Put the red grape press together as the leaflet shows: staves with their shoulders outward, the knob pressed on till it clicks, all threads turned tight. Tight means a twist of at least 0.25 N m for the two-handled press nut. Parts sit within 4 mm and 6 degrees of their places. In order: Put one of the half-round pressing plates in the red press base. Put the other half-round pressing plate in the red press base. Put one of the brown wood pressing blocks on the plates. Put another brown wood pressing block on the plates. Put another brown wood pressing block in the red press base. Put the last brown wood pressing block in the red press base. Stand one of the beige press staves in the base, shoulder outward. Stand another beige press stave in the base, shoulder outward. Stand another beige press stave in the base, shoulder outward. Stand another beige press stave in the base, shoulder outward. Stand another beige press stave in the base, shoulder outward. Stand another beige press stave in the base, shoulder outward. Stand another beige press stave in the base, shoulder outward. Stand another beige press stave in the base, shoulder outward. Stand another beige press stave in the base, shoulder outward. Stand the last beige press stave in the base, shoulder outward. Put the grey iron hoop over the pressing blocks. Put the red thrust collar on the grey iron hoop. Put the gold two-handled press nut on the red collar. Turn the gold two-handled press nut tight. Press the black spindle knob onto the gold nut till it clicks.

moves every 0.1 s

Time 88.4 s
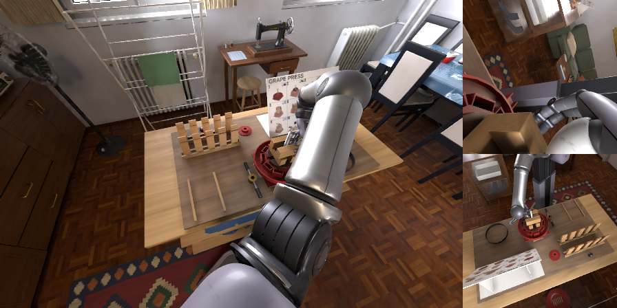C553 R566630356465593489528499404031t511516605i520560606m505560605r492532549e556550323 E454553

R503478503500493499500r500501504
R505472508501484499500t501501500m500501500
R505468516502473498500r500501503
R501469524502464498500e479491505
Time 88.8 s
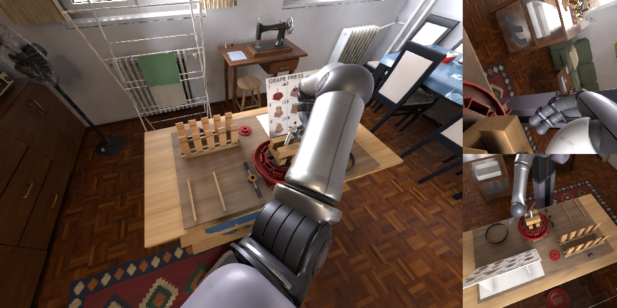C553 R568622359468593485541500409032t512517604i520562606m505561605r492533553e554546322 E454553

R492474531503458497500r500501502e472493509
R482482536503455496500i500499500
R471490537504453496500
R463495536505453496500
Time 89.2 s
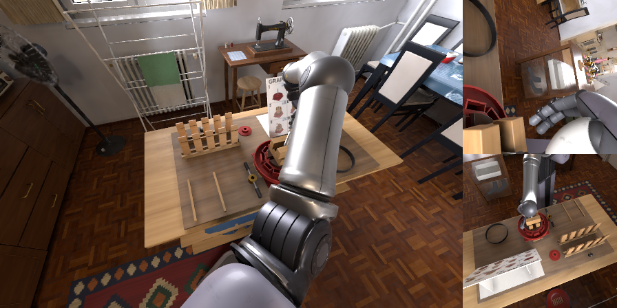C553 R565616369481595476578500438031t512517604i520561606m505561605r492534555e545544325 E454553

R457499533506453497500
R452502531507454497500
R449504528507454498500e469486497
R447505527507454499500e471486495
